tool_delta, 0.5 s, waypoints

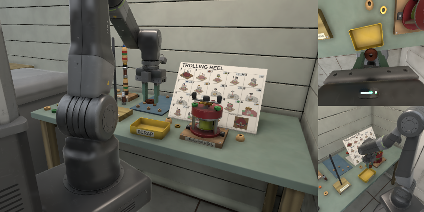R -28 260 821, 0 100 -1, 88 -1 -47, 38. Base. Camera 417, 1 33 94, 100 -2 0

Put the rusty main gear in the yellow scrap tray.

R518477514500501495462 B500500500
